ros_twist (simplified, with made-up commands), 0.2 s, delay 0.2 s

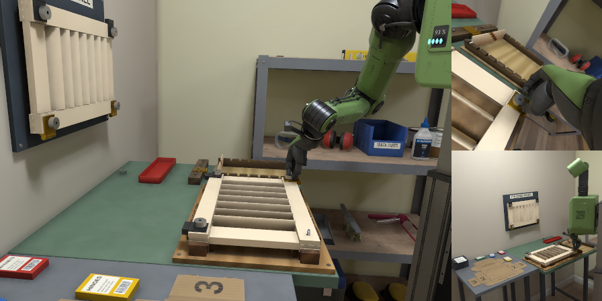R 173 -386 61, 6 -3 -100, -34 -94 1, 22, tips 13 33 122, 24 70 125, 6 70 126, -10 40 66. Base. Camera 745 460 364, -37 -90 -23, -93 37 4

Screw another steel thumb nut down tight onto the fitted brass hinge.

twist: {linear: {x: 0.000, y: -0.004, z: 0.001}, angular: {x: 0.04, y: 0.16, z: 0.57}}
gripper: {position: 0.038}
thumb: {thumb_x: -0.027, thumb_y: 0.124, thumb_z: 0.007}
index: {index_x: 0.000, index_y: 0.000, index_z: 0.000}
middle: {middle_x: 0.000, middle_y: 0.000, middle_z: 0.000}
ring: {ring_x: 0.000, ring_y: 0.000, ring_z: 0.000}
cmd_vel: {linear: {x: 0.000, y: 0.000}, angular: {z: 0.00}}
